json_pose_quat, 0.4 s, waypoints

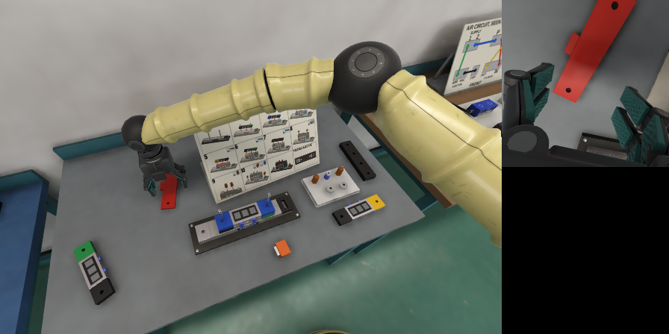R 942 -201 914, -1 1 -100, -64 -77 -1, 86. Base. Camera 527 -21 1544, 30 -49 -82, -85 -53 2
{"arm": {"position": [0.942, -0.201, 0.914], "rotation": [0.005, -0.941, 0.337, 0.006], "gripper": 0.086}, "base": [0.000, 0.000, 0.000]}

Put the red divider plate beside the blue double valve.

{"arm": {"position": [0.982, -0.213, 0.906], "rotation": [0.003, -0.901, 0.434, -0.002], "gripper": 0.087}}
